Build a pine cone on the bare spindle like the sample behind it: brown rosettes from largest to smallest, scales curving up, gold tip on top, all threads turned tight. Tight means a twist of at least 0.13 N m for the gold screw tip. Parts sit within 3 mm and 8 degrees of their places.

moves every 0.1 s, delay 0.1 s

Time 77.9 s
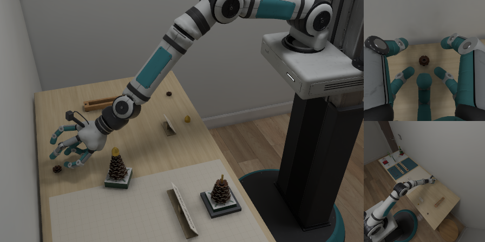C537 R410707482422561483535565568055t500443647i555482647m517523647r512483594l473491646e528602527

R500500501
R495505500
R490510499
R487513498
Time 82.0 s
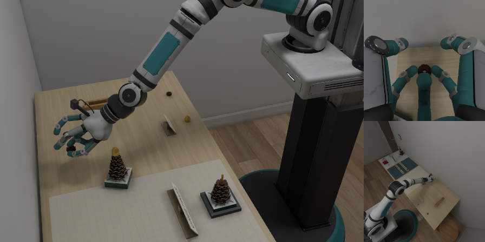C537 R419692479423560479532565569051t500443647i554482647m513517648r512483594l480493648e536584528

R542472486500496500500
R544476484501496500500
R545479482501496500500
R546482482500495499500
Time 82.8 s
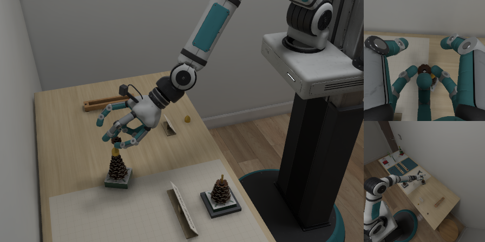C537 R458674463426560470522564573050t500443647i554482647m513517648r512483594l480493648e559561527

R548495483500495499500
R548497484500495499500
R549499486500495500500
R550501487500494500500
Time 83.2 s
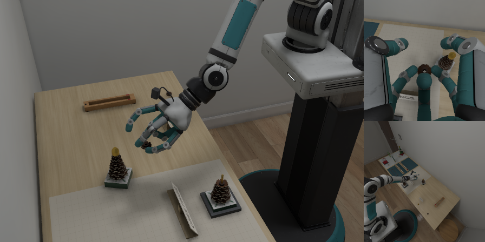C537 R480673455429561464517564575050t500443647i554482647m513517648r512483594l480493648e569555526

R550503488499494500500
R550505489500495500500
R550508491500495500500
R550510492500494499500
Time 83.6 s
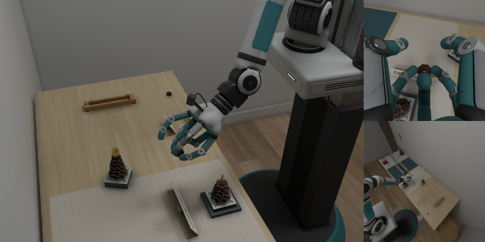C537 R502675449432560459511564576050t500443647i554482647m513517648r512483594l480493648e578553524

R548513494500494499500
R545516496500495500500
R534518497500496500500
R522516499499497500500
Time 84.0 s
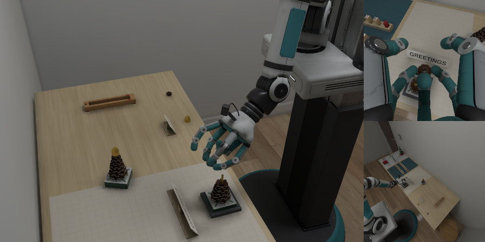C537 R522682447435561453505564577050t500443647i554482647m513517648r512483594l480493648e583554519

R510510501
R503503501
hold
hold
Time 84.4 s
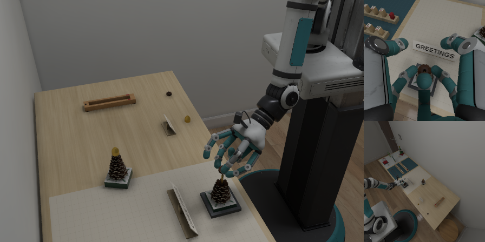C537 R526685446436560452503565576050t500443647i554482647m513517648r512483594l480493648e583555517

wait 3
R500499501
hold
R500499501
hold
hold
R500503501
R501507501
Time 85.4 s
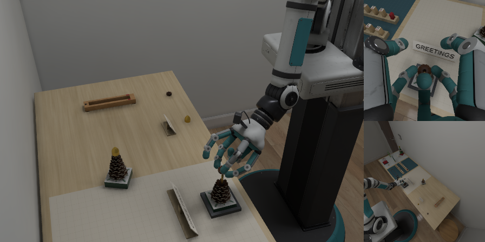C537 R526685446436560452503565576050t500443647i554482647m513517648r512483594l480493648e583556516

R501508501
R500507501
R500509502
R501511501
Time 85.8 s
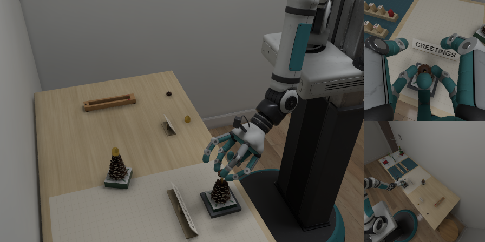C537 R526689446436560452503565576050t500443647i554482647m513517648r512483594l480493648e582559513

R501513501
R500513501
R500508501
hold
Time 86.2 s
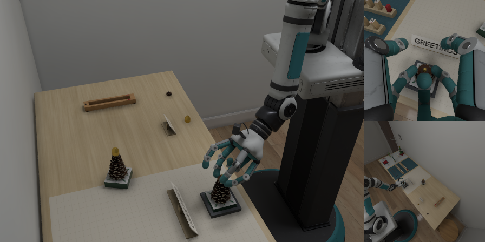C537 R526695446436560452504565576050t500443647i554482647m513517648r512483594l480493648e580562509

hold
hold
hold
Rt500491500i507498500m502502500l501500500
Rt500497501l501500500
